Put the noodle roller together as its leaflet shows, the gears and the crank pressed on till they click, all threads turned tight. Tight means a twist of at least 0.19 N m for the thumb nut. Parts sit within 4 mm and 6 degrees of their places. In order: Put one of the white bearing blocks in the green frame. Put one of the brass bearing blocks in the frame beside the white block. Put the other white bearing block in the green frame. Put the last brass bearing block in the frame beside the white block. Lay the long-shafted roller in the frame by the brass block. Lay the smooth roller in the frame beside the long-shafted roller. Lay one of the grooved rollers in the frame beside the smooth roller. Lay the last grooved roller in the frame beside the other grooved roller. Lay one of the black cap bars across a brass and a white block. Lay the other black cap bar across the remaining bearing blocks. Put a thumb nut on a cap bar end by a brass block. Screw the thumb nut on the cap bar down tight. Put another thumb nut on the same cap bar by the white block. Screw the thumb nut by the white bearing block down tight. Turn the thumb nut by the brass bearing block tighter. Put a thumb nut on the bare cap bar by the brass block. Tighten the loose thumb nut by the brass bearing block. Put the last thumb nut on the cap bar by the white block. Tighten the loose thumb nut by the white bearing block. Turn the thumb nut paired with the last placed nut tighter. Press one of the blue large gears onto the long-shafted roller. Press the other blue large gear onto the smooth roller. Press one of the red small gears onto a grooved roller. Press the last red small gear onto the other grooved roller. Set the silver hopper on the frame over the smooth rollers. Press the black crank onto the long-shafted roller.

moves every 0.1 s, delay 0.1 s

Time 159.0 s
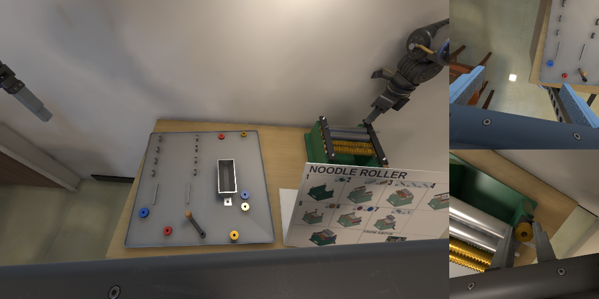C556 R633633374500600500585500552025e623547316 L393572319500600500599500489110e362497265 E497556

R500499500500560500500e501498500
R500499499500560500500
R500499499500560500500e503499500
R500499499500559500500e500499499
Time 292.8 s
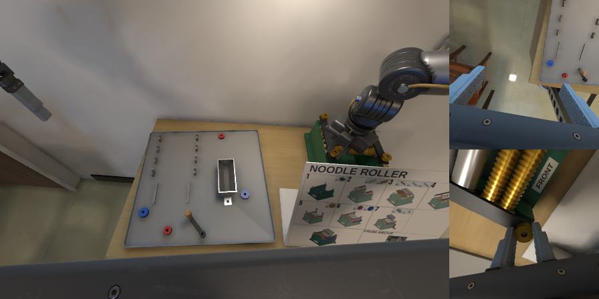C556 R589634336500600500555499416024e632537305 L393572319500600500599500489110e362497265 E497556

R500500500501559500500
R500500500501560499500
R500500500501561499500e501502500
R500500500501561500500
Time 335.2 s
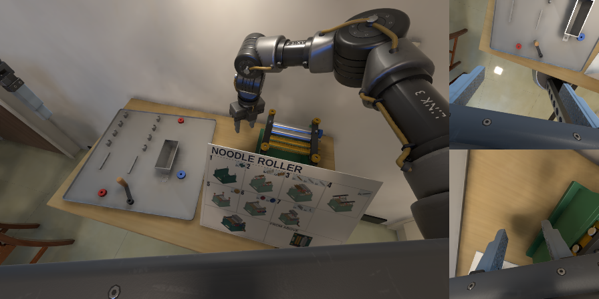C556 R516641369500600500591500541051e563548335 L393572319500600500599500489110e362497267 E497556

R496499499 B501500558
B501500557
B501500547
B501500529
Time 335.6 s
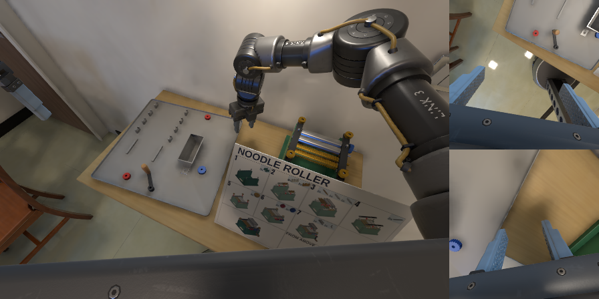C556 R517641369500600500591500541051e565548335 L394572319501600500599499489110e364497268 E497556

hold
R503501501 L503499502
hold
R501500500
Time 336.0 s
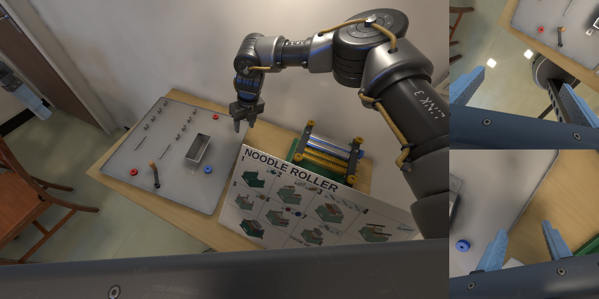C556 R516641369500600500591500541051e562548336 L393572319500600500599500489110e362497265 E497556

hold
hold
hold
hold
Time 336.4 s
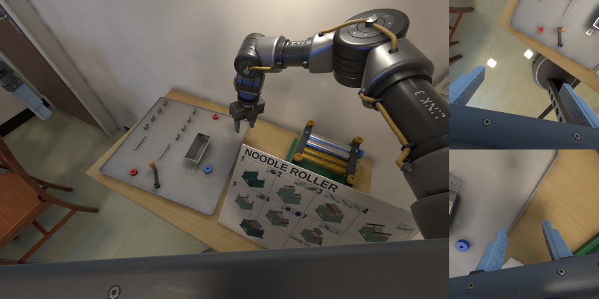C556 R517641369500600500591500541051e563548337 L393572319500600500599500489110e363497266 E497556

R493500495
R482500488
R468500477
R458500469
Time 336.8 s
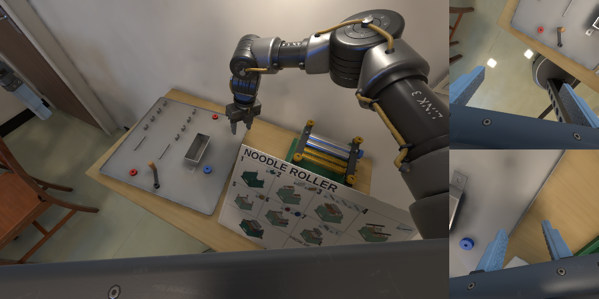C556 R512641366500600500591500541051e560548336 L393572319500600500599500489110e362497265 E497556

R450500462
R447501460e461503495
R452505461e461505495
R458513462e465512493
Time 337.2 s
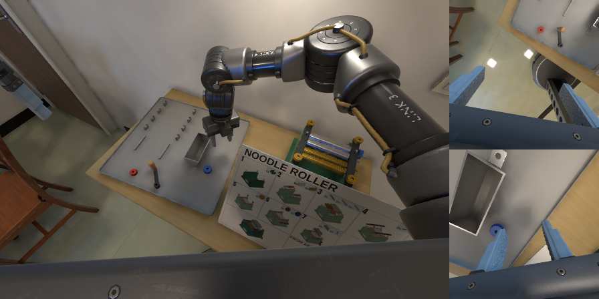C556 R492642351500600500591500541051e548550335 L393572319500600500599500489110e363497266 E497556

R471527468e475522493
R482537474e481528494
R492536484
R498526493
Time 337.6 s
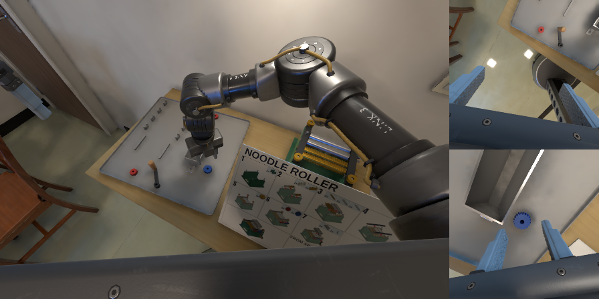C556 R482653339501600500591499541051e537557333 L393572319500600500599500489110e363497266 E497556

R500513499
hold
hold
hold
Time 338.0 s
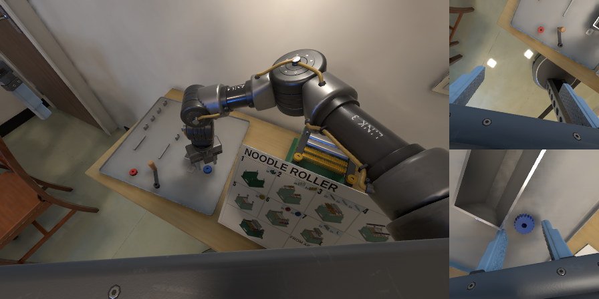C556 R481658338500600500591500541051e535562332 L393571319500600500599500489110e363497265 E497556

hold
hold
hold
R501500500
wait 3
R500505499 Le498496502
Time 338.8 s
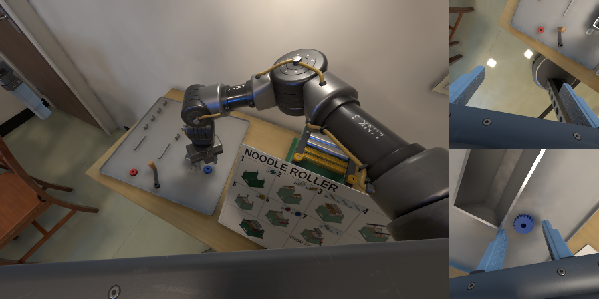C556 R482658338500600500591500541051e536562332 L393572319500600500599500489110e363497265 E497556

R500509498
R500514498500499500500
R501517498
R501514499
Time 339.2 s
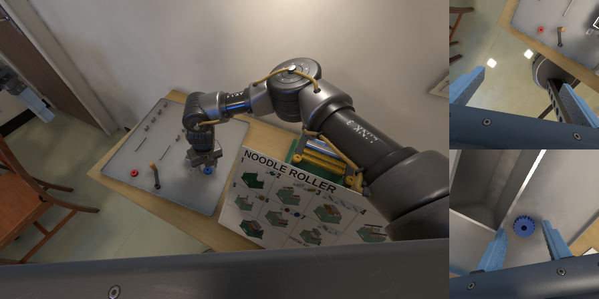C556 R482664337500600500591500542051e535566331 L393574319500600500599500489110e362498266 E497556

R500510500
R500505500
hold
R500500500
